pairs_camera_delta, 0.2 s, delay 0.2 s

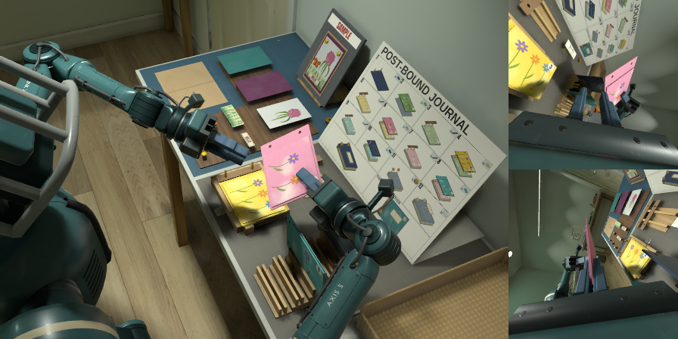R 95 14 1088, -50 -50 71, 50 50 70, 4. L -29 -29 1188, 89 44 7, 26 -40 -88, 25. Base. Camera 1021, 0 -70 -71

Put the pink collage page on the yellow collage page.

R: position x=+28 y=-41 z=+20 rotation rx=-4.4 ry=-13.8 rz=+21.5 grip=-4 | L: position x=+27 y=-3 z=-63 rotation rx=-15.3 ry=+5.0 rz=-13.6 | base forward=+0 left=+0 turn_left=+0.0
